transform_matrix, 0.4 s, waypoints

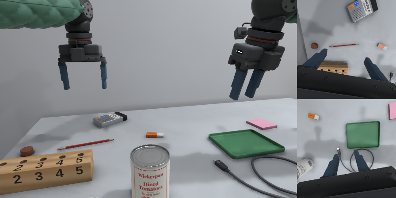R 665 -202 990, 25 -1 -97, -3 -100 0, 42. L 936 152 995, 5 -2 -100, -36 -93 0, 104. Camera 346 195 1101, 89 -38 -26, -40 -92 -1
right matrix: 0.969 -0.028 0.245 0.665 -0.027 -1.000 -0.007 -0.202 0.246 0.000 -0.969 0.990; gripper: 0.042
left matrix: 0.932 -0.360 0.048 0.936 -0.360 -0.933 -0.021 0.152 0.052 0.003 -0.999 0.995; gripper: 0.104

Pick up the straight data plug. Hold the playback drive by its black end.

right matrix: 0.882 -0.050 0.469 0.652 -0.045 -0.999 -0.021 -0.164 0.469 -0.002 -0.883 0.925
left matrix: 0.668 -0.738 0.094 1.026 -0.731 -0.675 -0.103 0.080 0.139 0.000 -0.990 0.946
